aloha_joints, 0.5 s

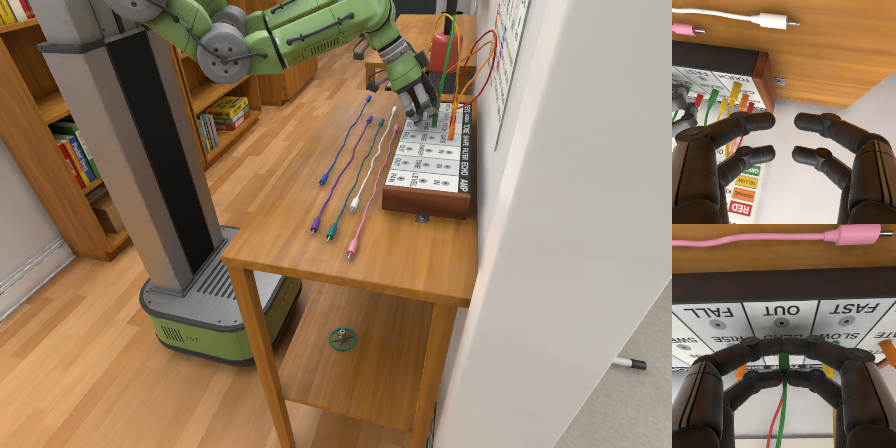R joints -31 26 6 74 136 93 93, 642 58 826, 54 0 -84, 0 100 0, 0, tips 19 -6 129, 18 5 129, -18 9 131, -18 -9 130. L joints 18 -28 50 87 45 -75 -87, 569 264 874, 76 -13 -64, 4 99 -16, 16, tips 19 16 131, 18 -16 131, -18 -16 131, -18 16 130. Torso joints 678. Base. Camera 687 -801 1183, -25 75 -61, 96 28 -4
[0.316, -0.496, 0.870, 1.519, 0.780, -1.315, -1.512, 0.13, 0.019, 0.016, 0.131, 0.018, -0.016, 0.131, -0.018, -0.016, 0.131, -0.018, 0.016, 0.130, -0.538, 0.461, 0.098, 1.285, 2.374, 1.617, 1.616, 0.00, 0.019, -0.006, 0.129, 0.018, 0.005, 0.129, -0.018, 0.009, 0.131, -0.018, -0.009, 0.130, 0.678, 0.000, 0.000, 0.000]

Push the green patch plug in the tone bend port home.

[0.315, -0.491, 0.871, 1.514, 0.779, -1.318, -1.509, 0.13, 0.019, 0.016, 0.131, 0.018, -0.016, 0.130, -0.018, -0.016, 0.131, -0.018, 0.017, 0.131, -0.536, 0.463, 0.085, 1.266, 2.385, 1.600, 1.626, 0.00, 0.018, 0.007, 0.120, 0.018, -0.015, 0.115, -0.018, -0.013, 0.115, -0.018, 0.014, 0.115, 0.677, 0.000, 0.000, 0.000]
